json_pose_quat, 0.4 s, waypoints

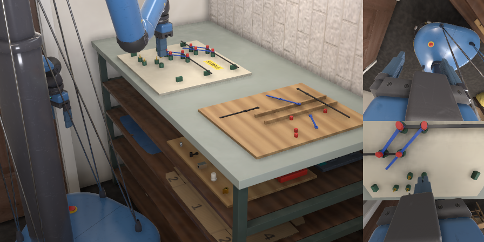R 494 -29 847, 0 0 -100, -27 -96 0, 2. L 151 216 628, 0 0 -100, 0 -100 0, 94. Base. Camera -894 -1244 1508, 69 56 -46, 62 -79 -4
{"right": {"position": [0.494, -0.029, 0.847], "rotation": [0.000, -0.990, 0.139, 0.001], "gripper": 0.002}, "left": {"position": [0.151, 0.216, 0.628], "rotation": [0.000, -1.000, 0.000, 0.000], "gripper": 0.094}, "base": [0.000, 0.000, 0.000]}

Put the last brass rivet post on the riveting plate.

{"right": {"position": [0.494, -0.029, 0.837], "rotation": [0.001, -0.990, 0.139, 0.001], "gripper": 0.001}, "left": {"position": [0.150, 0.216, 0.629]}}
